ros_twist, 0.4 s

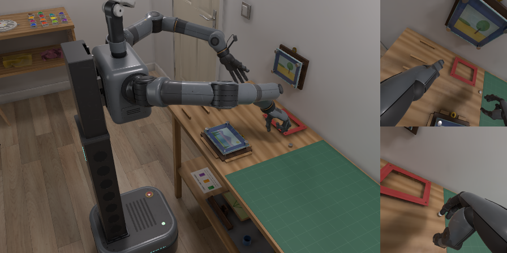R 664 -301 899, 0 0 -100, 92 -39 0, 45, tips 17 16 124, 26 77 124, 6 77 125, -13 40 66. L 626 -20 1029, -9 -86 -50, -65 -33 68, 27, tips 58 -103 74, 33 -140 101, 6 -153 101, -22 -144 97. Base. Camera -223 -1243 1867, 34 71 -61, 91 -43 0

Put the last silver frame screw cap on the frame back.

right_twist: {linear: {x: 0.125, y: -0.090, z: -0.067}, angular: {x: 0.00, y: -0.01, z: 0.48}}
right_gripper: {position: 0.045}
right_thumb: {thumb_x: 0.000, thumb_y: 0.000, thumb_z: 0.000}
right_index: {index_x: 0.000, index_y: 0.000, index_z: 0.000}
right_middle: {middle_x: 0.000, middle_y: 0.000, middle_z: 0.000}
right_ring: {ring_x: 0.000, ring_y: 0.000, ring_z: 0.000}
left_twist: {linear: {x: 0.000, y: 0.000, z: 0.000}, angular: {x: 0.00, y: 0.00, z: 0.00}}
left_gripper: {position: 0.026}
left_thumb: {thumb_x: 0.000, thumb_y: 0.000, thumb_z: 0.000}
left_index: {index_x: 0.000, index_y: 0.000, index_z: 0.000}
left_middle: {middle_x: 0.000, middle_y: 0.000, middle_z: 0.000}
left_ring: {ring_x: 0.000, ring_y: 0.000, ring_z: 0.000}
cmd_vel: {linear: {x: 0.000, y: 0.000}, angular: {z: 0.000}}
